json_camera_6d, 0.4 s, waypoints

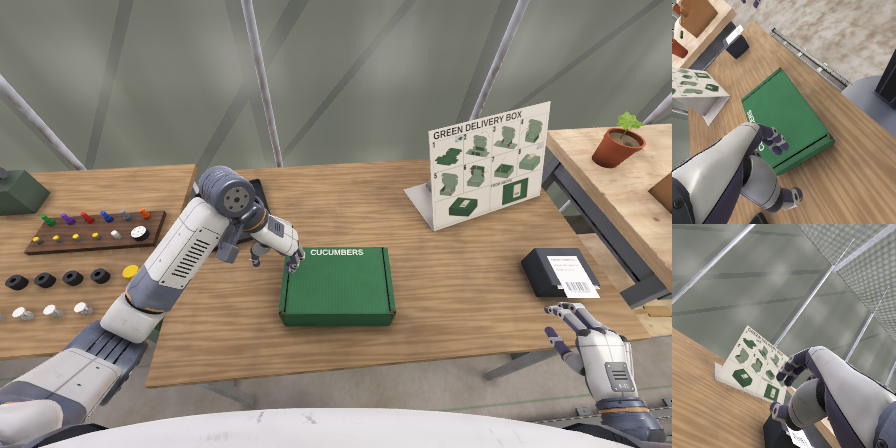R 414 187 546, 0 -26 97, 0 -97 -26, 30, tips 14 25 124, 24 69 125, 6 69 125, -10 40 66, -22 39 60. L -139 89 639, -30 59 75, -95 -15 -27, 56, tips 15 -11 125, 24 -83 126, 6 -83 125, -10 -40 66, -22 -39 60. Base. Head 0 53. Camera 1523, 0 -61 -79
{"right": {"position": [0.414, 0.187, 0.546], "rotation": [-1.000, 0.003, -0.002, -0.003, -0.967, -0.256], "gripper": 0.030, "thumb": [0.014, 0.025, 0.124], "index": [0.024, 0.069, 0.125], "middle": [0.006, 0.069, 0.125], "ring": [-0.010, 0.040, 0.066], "little": [-0.022, 0.039, 0.060]}, "left": {"position": [-0.139, 0.089, 0.639], "rotation": [0.045, 0.794, -0.606, -0.951, -0.151, -0.268], "gripper": 0.056, "thumb": [0.015, -0.011, 0.125], "index": [0.024, -0.083, 0.126], "middle": [0.006, -0.083, 0.125], "ring": [-0.010, -0.040, 0.066], "little": [-0.022, -0.039, 0.060]}, "base": [0.000, 0.000, 0.000], "head": [-0.001, 0.918]}

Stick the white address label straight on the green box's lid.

{"right": {"position": [0.415, 0.186, 0.547], "rotation": [-1.000, 0.012, 0.000, -0.011, -0.970, -0.244], "gripper": 0.029, "thumb": [0.015, 0.024, 0.124], "index": [0.024, 0.069, 0.125], "middle": [0.006, 0.069, 0.125], "ring": [-0.010, 0.041, 0.066], "little": [-0.021, 0.038, 0.059]}, "left": {"position": [-0.139, 0.087, 0.639], "rotation": [0.045, 0.794, -0.606, -0.951, -0.151, -0.268], "gripper": 0.057, "thumb": [0.015, -0.011, 0.125], "index": [0.024, -0.082, 0.126], "middle": [0.006, -0.082, 0.126], "ring": [-0.010, -0.040, 0.066], "little": [-0.022, -0.039, 0.060]}, "base": [0.004, -0.040, 0.000], "head": [0.000, 0.918]}
